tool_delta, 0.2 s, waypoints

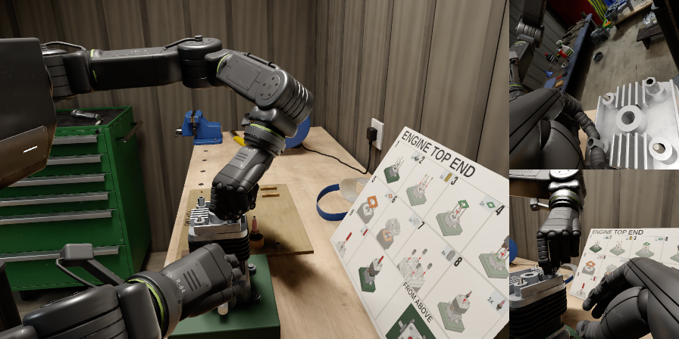R -73 287 399, -4 63 78, 87 -36 34, 11, tips 13 27 105, 18 51 105, 3 51 105, -10 52 102, -23 53 92. L -40 275 515, -1 100 0, 75 0 66, 3, tips 14 -27 91, 16 -47 93, 5 -38 53, -8 -35 47, -18 -34 43. Base. Camera 462, -1 35 94, 100 4 0

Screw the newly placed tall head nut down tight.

R500500500500500501500i500501500m500500500r500500500l500500500 L500502500499500464503t501501500i500499500m500500501r500500500l500501500 B500500500
